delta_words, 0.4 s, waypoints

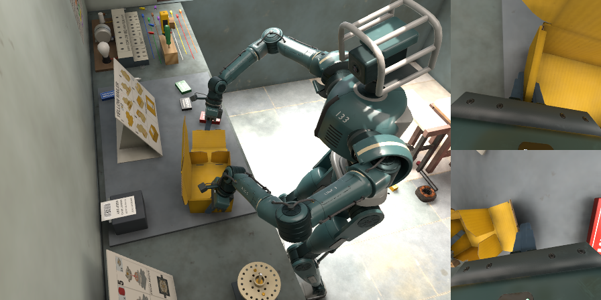R -60 1094 1085, -21 88 -42, -3 43 90, 0. L -40 1114 722, -42 91 -2, -5 0 100, 10. Base. Camera 1148, 1 74 67, 100 -2 0

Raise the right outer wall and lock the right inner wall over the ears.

R left 2 down 14 near 42 tipnear 6 ccw 1 tipright 1 L down 23 away 1 tipleft 2 close 1 B500500500
